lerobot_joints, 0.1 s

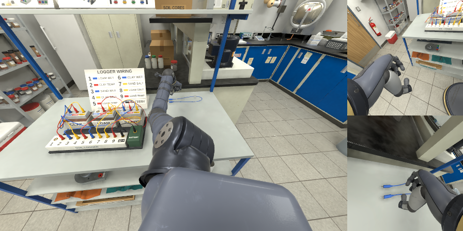R joints 39 45 76 62 -41 -74 16, 201 -875 86, 0 -1 -100, -30 -95 1, 15, tips 17 26 106, 17 68 108, 6 44 74, -10 40 66, -21 39 60. L joints 94 76 -83 102 114 -64 0, 500 298 244, -17 -30 -94, -86 51 0, 14, tips 17 -27 107, 17 -68 108, 6 -43 74, -10 -41 66, -21 -39 60. Torso joints 716. Base. Head -80 42. Camera 65 -82 574, 13 -73 -67, -99 -17 0
{"right_j1.pos": 39.1, "right_j2.pos": 45.1, "right_j3.pos": 76.4, "right_j4.pos": 62.0, "right_j5.pos": -41.3, "right_j6.pos": -74.4, "right_j7.pos": 16.4, "right_grip.pos": 16, "right_thumb_x.pos": 16.9, "right_thumb_y.pos": 25.6, "right_thumb_z.pos": 106.2, "right_index_x.pos": 17.2, "right_index_y.pos": 68.2, "right_index_z.pos": 107.8, "right_middle_x.pos": 6.3, "right_middle_y.pos": 43.6, "right_middle_z.pos": 74.0, "right_ring_x.pos": -10.1, "right_ring_y.pos": 40.3, "right_ring_z.pos": 65.9, "right_little_x.pos": -21.5, "right_little_y.pos": 39.4, "right_little_z.pos": 59.6, "left_j1.pos": 94.3, "left_j2.pos": 76.0, "left_j3.pos": -83.4, "left_j4.pos": 102.4, "left_j5.pos": 113.7, "left_j6.pos": -63.7, "left_j7.pos": 0.1, "left_grip.pos": 14, "left_thumb_x.pos": 17.4, "left_thumb_y.pos": -26.7, "left_thumb_z.pos": 106.6, "left_index_x.pos": 17.4, "left_index_y.pos": -67.7, "left_index_z.pos": 107.9, "left_middle_x.pos": 6.2, "left_middle_y.pos": -43.4, "left_middle_z.pos": 74.0, "left_ring_x.pos": -10.1, "left_ring_y.pos": -40.5, "left_ring_z.pos": 66.1, "left_little_x.pos": -21.5, "left_little_y.pos": -38.9, "left_little_z.pos": 59.6, "t1.pos": 715.8, "forward.pos": 0.0, "left.pos": 0.0, "turn_left.pos": 0.0, "pan.pos": -80.1, "tilt.pos": 42.1}

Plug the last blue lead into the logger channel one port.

{"right_j1.pos": 37.4, "right_j2.pos": 42.7, "right_j3.pos": 77.5, "right_j4.pos": 59.6, "right_j5.pos": -43.2, "right_j6.pos": -71.0, "right_j7.pos": 22.2, "right_grip.pos": 16, "right_thumb_x.pos": 16.9, "right_thumb_y.pos": 25.4, "right_thumb_z.pos": 106.3, "right_index_x.pos": 17.0, "right_index_y.pos": 68.5, "right_index_z.pos": 108.1, "right_middle_x.pos": 6.3, "right_middle_y.pos": 43.6, "right_middle_z.pos": 74.1, "right_ring_x.pos": -10.1, "right_ring_y.pos": 40.2, "right_ring_z.pos": 65.9, "right_little_x.pos": -21.2, "right_little_y.pos": 39.4, "right_little_z.pos": 59.7, "left_j1.pos": 94.3, "left_j2.pos": 76.1, "left_j3.pos": -83.4, "left_j4.pos": 102.4, "left_j5.pos": 113.7, "left_j6.pos": -63.7, "left_j7.pos": 0.1, "left_grip.pos": 15, "left_thumb_x.pos": 17.5, "left_thumb_y.pos": -26.5, "left_thumb_z.pos": 106.8, "left_index_x.pos": 17.4, "left_index_y.pos": -67.7, "left_index_z.pos": 107.9, "left_middle_x.pos": 6.2, "left_middle_y.pos": -43.4, "left_middle_z.pos": 74.1, "left_ring_x.pos": -10.1, "left_ring_y.pos": -40.5, "left_ring_z.pos": 66.1, "left_little_x.pos": -20.6, "left_little_y.pos": -39.0, "left_little_z.pos": 59.6, "t1.pos": 715.8, "forward.pos": 0.2, "left.pos": 0.0, "turn_left.pos": 0.0, "pan.pos": -80.0, "tilt.pos": 42.1}
